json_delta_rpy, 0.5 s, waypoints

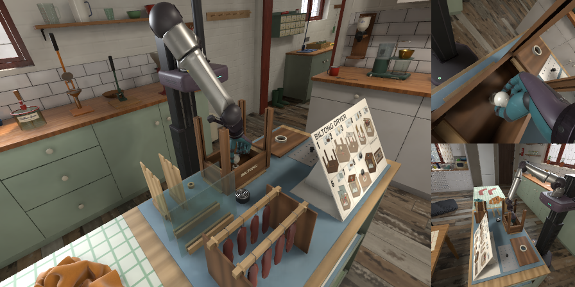R 427 -82 80, 5 -26 -97, -25 93 -26, 18, tips 15 23 124, 15 68 125, 6 43 68, -10 41 61, -21 40 55. Base. Camera 956 -596 597, -68 53 -51, 65 76 -8

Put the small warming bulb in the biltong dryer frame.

{"arm": {"position": {"x": 0.6, "y": 1.0, "z": 1.7}, "rotation": {"roll": -3.8, "pitch": 0.7, "yaw": -0.1}, "grip": 0.15, "thumb": {"thumb_x": 0.0, "thumb_y": 2.0, "thumb_z": 0.0}, "index": {"index_x": 0.0, "index_y": -2.0, "index_z": 0.0}, "middle": {"middle_x": 0.1, "middle_y": -0.1, "middle_z": 3.2}, "ring": {"ring_x": -0.1, "ring_y": 0.0, "ring_z": 1.8}, "little": {"little_x": 0.4, "little_y": -0.1, "little_z": 2.3}}, "base": {"forward": -0.1, "left": -0.1, "turn_left": 0.0}}
